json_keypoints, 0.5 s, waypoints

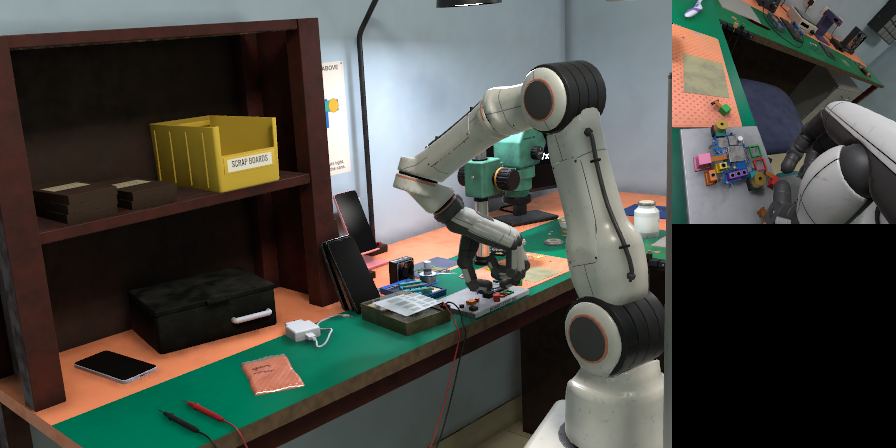R 364 -318 34, -4 -3 -100, -87 -49 5, 2, tips 25 49 154, 25 84 157, 9 62 105, -14 57 94, -31 56 85. Camera -201 1183 560, 52 -83 -22, -86 -51 -8
{"arm": {"points": [369.7, -314.7, 153.4, 374.0, -312.9, 33.0, 354.9, -323.5, 34.2], "thumb": [24.5, 49.4, 154.5], "index": [25.4, 83.6, 156.6], "middle": [9.2, 61.6, 105.1], "ring": [-14.0, 57.2, 93.7], "little": [-30.6, 55.6, 84.6]}}

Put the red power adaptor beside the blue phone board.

{"arm": {"points": [369.6, -314.9, 139.4, 374.2, -313.1, 18.9, 354.8, -324.0, 20.1], "thumb": [24.6, 49.2, 154.6], "index": [25.0, 83.9, 156.7], "middle": [9.1, 61.6, 105.1], "ring": [-14.0, 57.3, 93.8], "little": [-30.3, 55.6, 84.7]}}
